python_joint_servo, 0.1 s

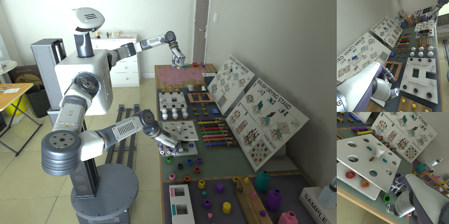R joints 48 85 -64 137 -137 61 -117, 422 -310 47, 0 0 -100, 100 0 0, 34, tips 15 23 124, 24 71 126, 6 71 125, -10 40 66, -21 39 59. L joints 76 72 -59 82 115 -83 -34, 526 407 200, -15 -14 -98, -67 75 0, 8, tips 15 -30 125, 16 -63 125, 6 -44 75, -10 -40 66, -22 -39 59. Torso joints 579. Base. Camera 370 -1020 680, 6 86 -51, 100 -7 -1
right.servo_j([0.831, 1.491, -1.122, 2.396, -2.399, 1.059, -2.038])
right.gripper.move(0.034)
right.move_thumb(0.015, 0.023, 0.124)
right.move_index(0.024, 0.071, 0.126)
right.move_middle(0.006, 0.071, 0.125)
right.move_ring(-0.010, 0.040, 0.066)
right.move_little(-0.021, 0.039, 0.059)
left.servo_j([1.325, 1.259, -1.037, 1.431, 2.000, -1.451, -0.590])
left.gripper.move(0.008)
left.move_thumb(0.015, -0.030, 0.125)
left.move_index(0.016, -0.063, 0.125)
left.move_middle(0.006, -0.044, 0.075)
left.move_ring(-0.010, -0.040, 0.066)
left.move_little(-0.022, -0.039, 0.059)
torso.move(0.579)
base.move(0.000, 0.000, 0.000)

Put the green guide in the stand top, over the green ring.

right.servo_j([0.816, 1.489, -1.132, 2.388, -2.425, 1.045, -2.029])
right.move_index(0.024, 0.072, 0.126)
left.gripper.move(0.009)
left.move_index(0.015, -0.064, 0.126)
left.move_little(-0.021, -0.039, 0.058)
